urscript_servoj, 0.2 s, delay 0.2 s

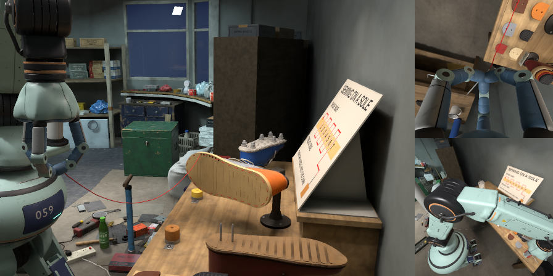R joints 35 21 87 2 64 -34, 424 -304 308, -1 -5 -100, 100 -3 -1, 0, tips 0 -6 133, 5 6 133, -8 5 134. Torso joints 278. Base. Camera 875 -725 505, -38 89 -23, 92 39 0
servoj([0.6101, 0.3715, 1.5158, 0.0386, 1.1257, -0.5895])
rq_move(255)
set_thumb([0.000, -0.006, 0.133])
set_index([0.005, 0.006, 0.133])
set_middle([-0.008, 0.005, 0.134])
set_torso([0.278])
set_base([0.000, 0.000, 0.0000])

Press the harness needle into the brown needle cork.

servoj([0.6082, 0.4271, 1.5813, 0.4058, 1.2623, -0.8087])
set_thumb([0.000, -0.002, 0.130])
set_index([0.001, 0.001, 0.129])
set_middle([-0.001, 0.000, 0.129])
set_base([0.000, 0.000, -0.0002])
